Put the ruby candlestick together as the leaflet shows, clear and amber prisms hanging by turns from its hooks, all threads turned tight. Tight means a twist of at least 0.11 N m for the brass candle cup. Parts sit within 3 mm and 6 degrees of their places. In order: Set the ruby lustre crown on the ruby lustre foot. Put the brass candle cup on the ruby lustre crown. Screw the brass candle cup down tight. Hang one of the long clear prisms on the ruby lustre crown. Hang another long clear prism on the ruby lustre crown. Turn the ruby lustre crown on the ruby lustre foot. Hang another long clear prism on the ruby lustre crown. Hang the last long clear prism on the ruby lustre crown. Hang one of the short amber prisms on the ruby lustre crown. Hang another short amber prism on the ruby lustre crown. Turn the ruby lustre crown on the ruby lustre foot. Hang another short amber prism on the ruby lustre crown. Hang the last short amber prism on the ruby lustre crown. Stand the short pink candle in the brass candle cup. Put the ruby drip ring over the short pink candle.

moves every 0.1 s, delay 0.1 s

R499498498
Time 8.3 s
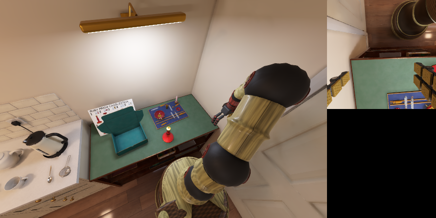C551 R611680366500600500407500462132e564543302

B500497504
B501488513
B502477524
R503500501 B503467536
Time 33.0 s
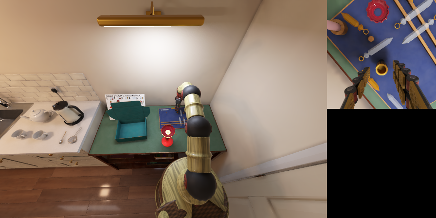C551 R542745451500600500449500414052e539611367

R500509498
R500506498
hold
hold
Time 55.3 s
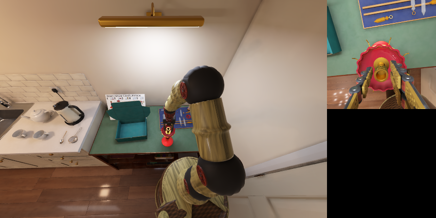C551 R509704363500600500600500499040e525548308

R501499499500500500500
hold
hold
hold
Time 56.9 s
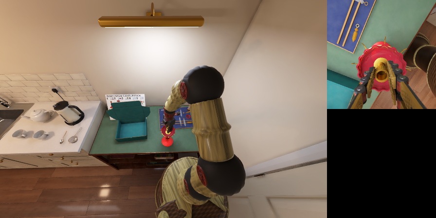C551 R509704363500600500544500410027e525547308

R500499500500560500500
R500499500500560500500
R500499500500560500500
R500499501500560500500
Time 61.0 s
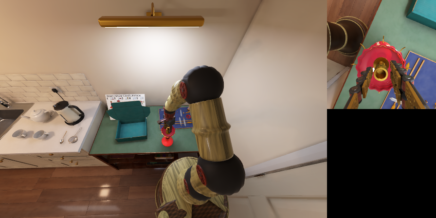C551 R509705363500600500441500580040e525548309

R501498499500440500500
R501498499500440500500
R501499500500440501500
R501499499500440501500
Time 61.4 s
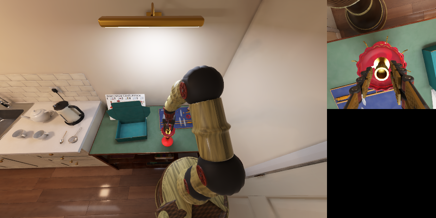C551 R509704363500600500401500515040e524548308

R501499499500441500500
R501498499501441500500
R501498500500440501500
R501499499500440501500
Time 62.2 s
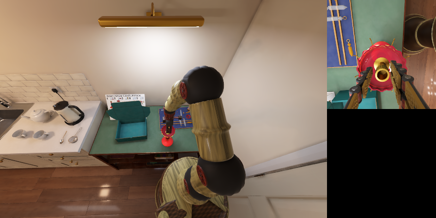C551 R509705363500600500518500402040e525548308

R501498499500440500500
R501499499500441501500
R501499499500441501500
R501499499500447500500
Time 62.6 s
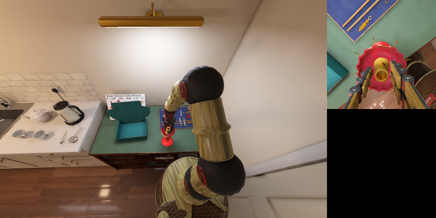C551 R509705363500600500588500452040e525548308

R501498499500460500500
R501498499500476500460
R501499500500490501500
hold
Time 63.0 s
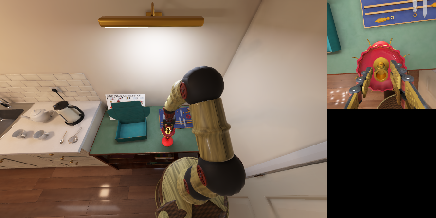C551 R509704363500600500600500501040e525548308

R501499499500500500500
R501498499
hold
hold
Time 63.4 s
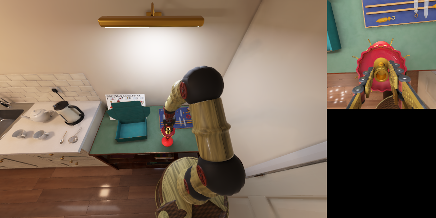C551 R509705363500600500600500503029e525548308

hold
hold
hold
R502498499500506500500
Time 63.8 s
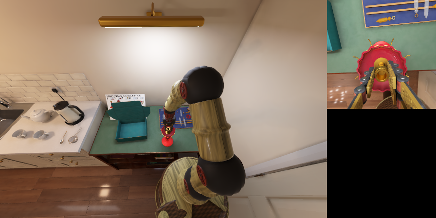C551 R509705363500600500600500503027e525548308

R502498499500517500500
R502498499500532500500
R502499499500548500500
R502499499500557500500
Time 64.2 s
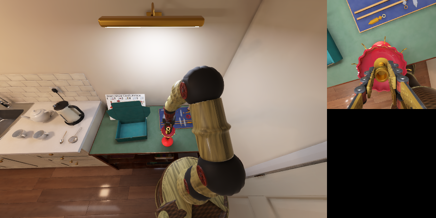C551 R509705363500600500595500468027e525548308

R501499499500559499500
R501499499500559499500
R501499499500560500500
R501499500500560500500
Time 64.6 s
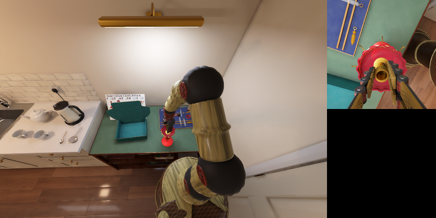C551 R509705363500600500535500406027e524548309

R500499500500560500500
R500499500500560500500
R500499501500560500500
R500499501500560500500
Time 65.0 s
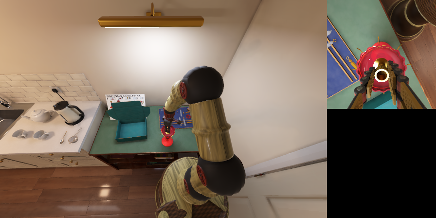C551 R509705363500600500458500409027e524548309

R500499501500560500500
R501499501500559500500
R501499501501559500500
R501499501501560500500
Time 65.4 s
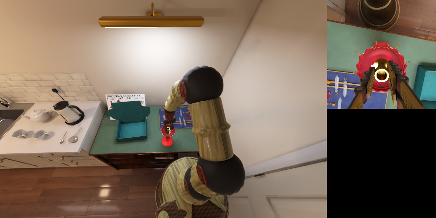C551 R509705363500600499401500486027e525548309

R501499501501560500500
R502499501500560500500
R502499501500560499500
R502499501500560499500
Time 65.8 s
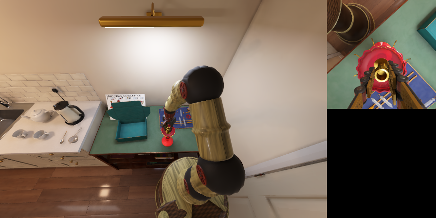C551 R509705363499600500428500569027e525548309

R502499500500560499500
R502499500500559499500
R502499500500559499500
R502499500500560499500
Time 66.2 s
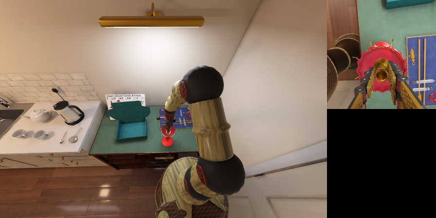C551 R509705363500600500497500600027e525548309

R502499500500560500500
R502499500500553500500
R502499499500540500500
R502499499500524500500
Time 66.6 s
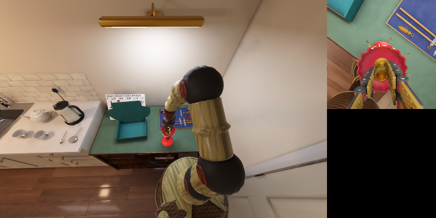C551 R509705363500600500579500562027e525548309

R502499499500510500500
R502499500500503500500
hold
hold
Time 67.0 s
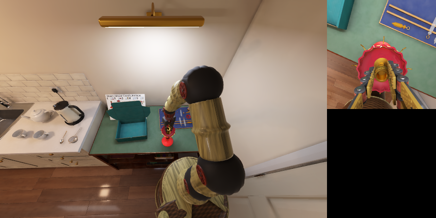C551 R509705363500600500587500549027e525548309

R503499499500499500513
hold
hold
hold
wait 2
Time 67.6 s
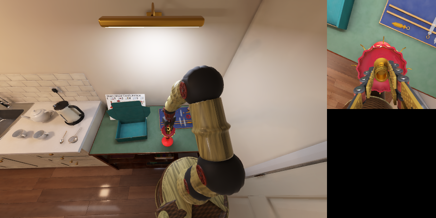C551 R510705363500600500587500549031e525548309

hold
hold
R500498500500494500500
R500498500500483500500
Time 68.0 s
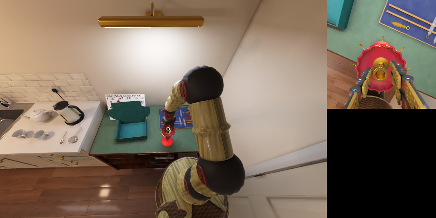C551 R510705363500600500587500549040e524548309

R501498499500469500500
R501499499500456501500
R501499499500449501500
R501498499500446500500
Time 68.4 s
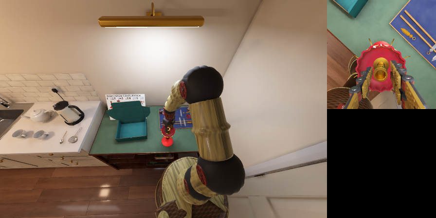C551 R509705363500600500558500581040e525548309

R501498499500446500500
R501498499500446500500
R501499499500446501500
R501499499500446501500
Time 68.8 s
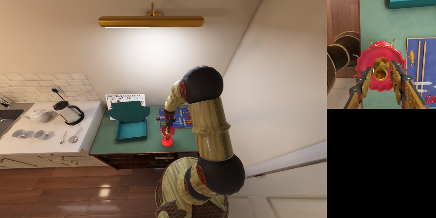C551 R509705363500600500481500598040e524548309

R502499499500447500500
R502498500500447500500
R501498499500446500500
R501498499500446501500
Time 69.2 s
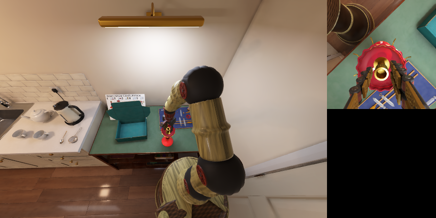C551 R509705363500600500416500554040e525548309

R501499499500446501500
R501499500500446500500
R501498499501446500500
R501498499500447500500
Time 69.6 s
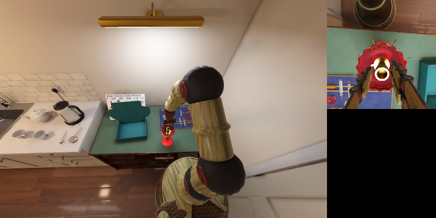C551 R509705363500600500403500476040e524548309

R501498499500447500500
R501499500500446501500
R501499499500452501500
R501499499500463500500
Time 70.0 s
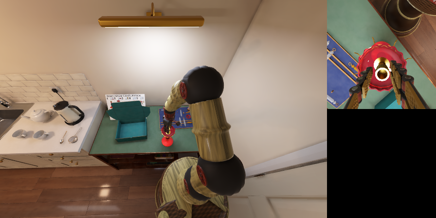C551 R509705363500600500450500414040e525548309

R501498499501476500460
R501498499501489500500
hold
hold
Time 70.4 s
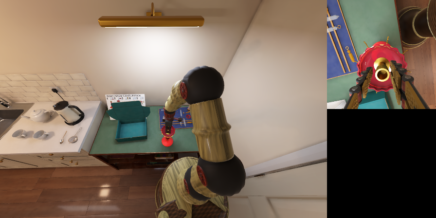C551 R509705363500600500486500401040e525548308

hold
hold
hold
hold
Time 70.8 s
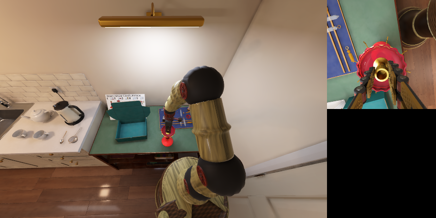C551 R509705363500600500486500401028e525548308

hold
hold
R501499500500506500500
R501499500500517500500
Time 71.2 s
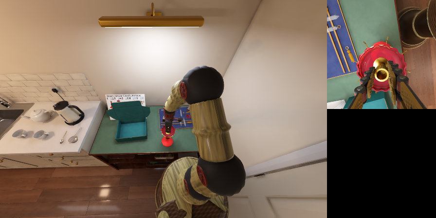C551 R509705363500600500486500401027e525548309

R501499500500531500500
R501499501500542500500
R501499501500549500500
R501499501500551500500
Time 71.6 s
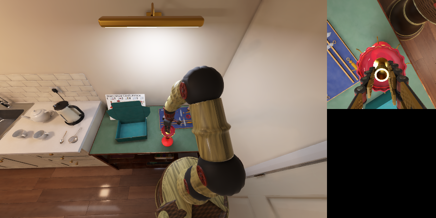C551 R509705363500600500447500415027e524548309

R501499500500551500500
R501499500500551500500
R501500500500551500500
R501500501500551500500
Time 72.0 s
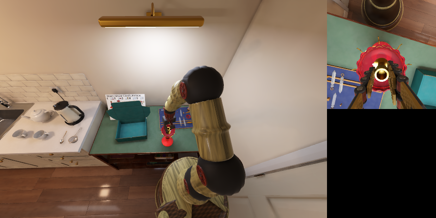C551 R509705363500600500403500474027e525548309

R501500501500551500500
R501500501500551500500
R502500500500546500500
R502500500501537500500
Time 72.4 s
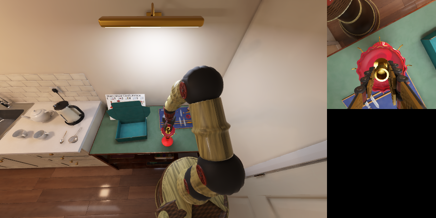C551 R509705363500600500412500548027e524548309

R502500500500530499500
R501500500500526499500
R502500500500524500500
R502500500500524500500
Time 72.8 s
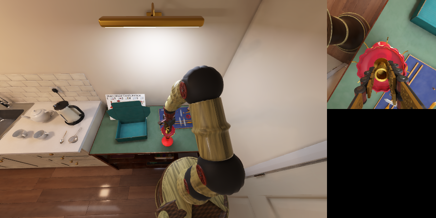C551 R509705363500600500444500583027e525548309

R503500500500524499500
R502500497499524499500
R502500497500524500500
R502500497500524500500
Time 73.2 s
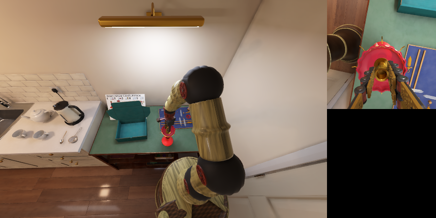C551 R509705363500600500475500597027e525548309

R502500497499525500500
R501500497499525500500
R501500498500524500500
R501500499500524500500
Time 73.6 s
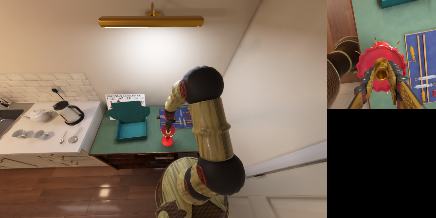C551 R509705363500600500510500599028e524548309

R501500500500519500500
hold
hold
hold
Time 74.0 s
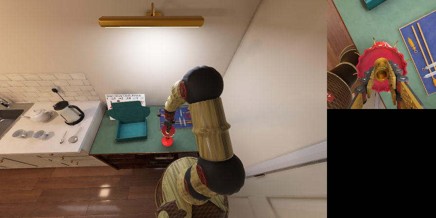C551 R509705363500600500534500594027e525548309

R501500499500508500500
R501500499500515500500
R501499499500518500500
R502499499499518500500
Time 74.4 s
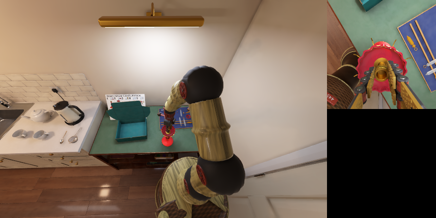C551 R509705363500600500543500590027e524548309

R501499499500518500500
R501499499500517500500
R501499499500511500500
hold
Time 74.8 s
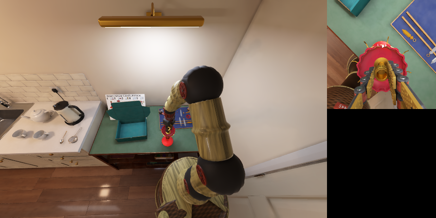C551 R509705363500600500564500577027e524548309

hold
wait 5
R501498498
R501497498500502500500
R501497498500507500500
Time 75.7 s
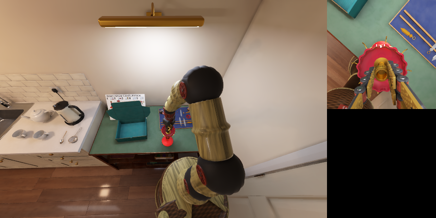C551 R509705363500600500566500575027e524548309

R501497498500513500500
R501497499500517500500
R501497500500518500500
R501497500500517500500
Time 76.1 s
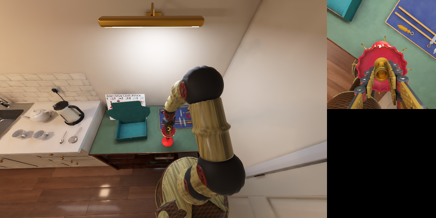C551 R510705362500600500578500563027e524548308

R501497500500516500500
R501497500500510501500
R500497500500504501500
R501497499
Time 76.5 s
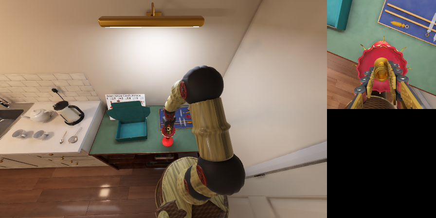C551 R510705362500600500589500546027e525548308

hold
hold
hold
R501497499500500500517
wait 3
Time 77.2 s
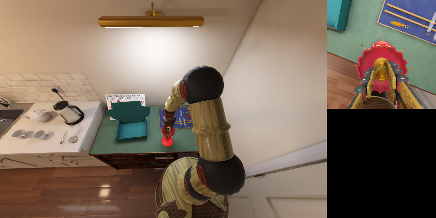C551 R510705362500600500589500545027e525548308

hold
hold
hold
hold
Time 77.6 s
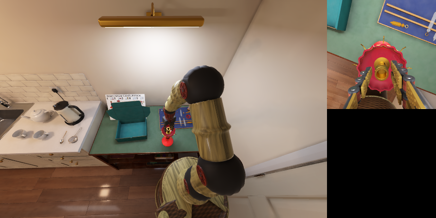C551 R510704363500600500589500545043e525547308

hold
hold
R501495499
R501490499
R501482500
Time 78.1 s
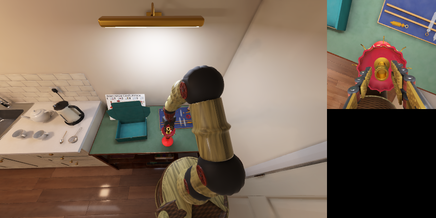C551 R510704363500600500589500545044e525547308

R502477502500501500495
R504476509500503500500
R507479518500504500492
R511488529500505500500
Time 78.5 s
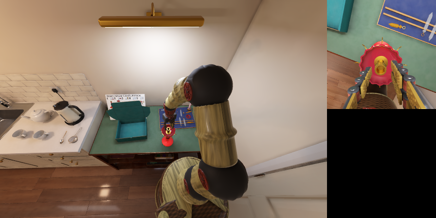C551 R510696365500600500590500543044e527544304

R515499536500506500500
R518510539500507500491
R520517540501507500495
R521522538501507500500
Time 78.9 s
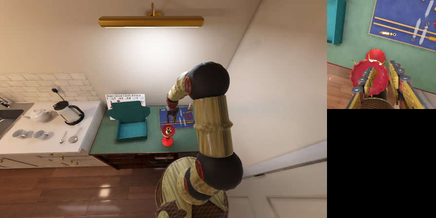C551 R516695379500600499594501535034e528547312

R521525536501506499500
R520528535501505499500
R519529534501505500497
R519530534501505500500
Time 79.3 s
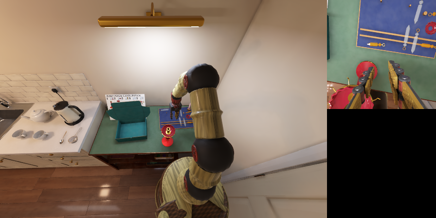C551 R524706395500600499597500526032e531557328

R520530534502504499500
R519530534502504499500
R519529534502504500500
R518529535501504500500
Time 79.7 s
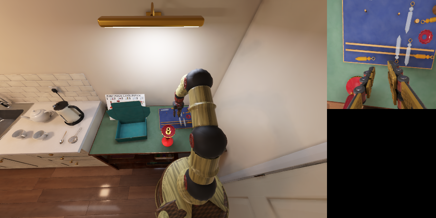C551 R533719410500600499598500519029e535571342

R519530534501504499500
R518530535502504499500
R518528535502504500500
R518527535501504500500
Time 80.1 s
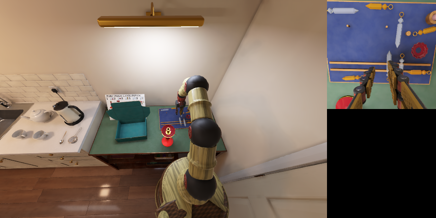C551 R541733426500600499599500513029e539588354

R518527535501504499500
R516524532502504499500
R512520527502503500500
R508512519502502500500
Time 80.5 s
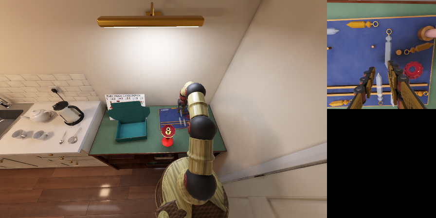C551 R549745441500600498600500507029e543606363

R505507511
R502502504
R500499500
hold
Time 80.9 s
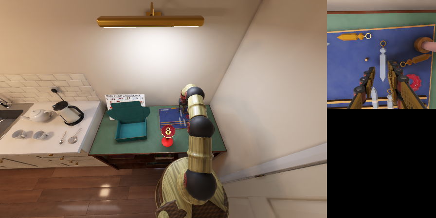C551 R552750447500600499600500505029e545614366

hold
hold
hold
R499498499
R498497499
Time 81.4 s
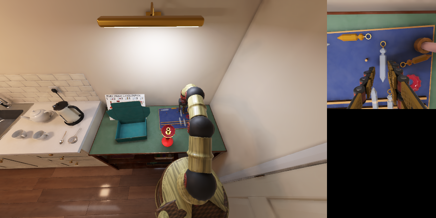C551 R552750447500600500600500505029e545613366

hold
hold
hold
R499504498
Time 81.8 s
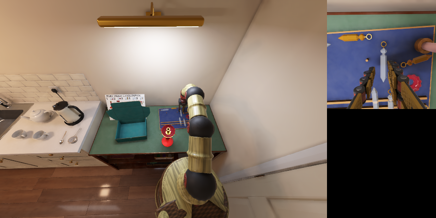C551 R551749448500600500600500506029e545613366

R499510498
R498516498
R498516499
R499511499
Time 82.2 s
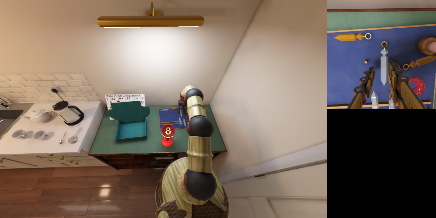C551 R551755447500600500600500506029e545617367

R499505499
R498502499
R497503498
R497505497
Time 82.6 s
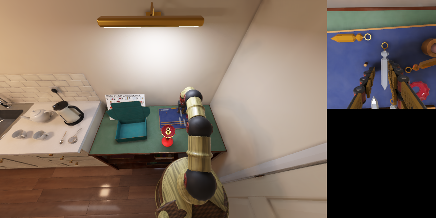C551 R550758448500600500600500505029e544620368

R498507497
hold
hold
R499499498500500501471
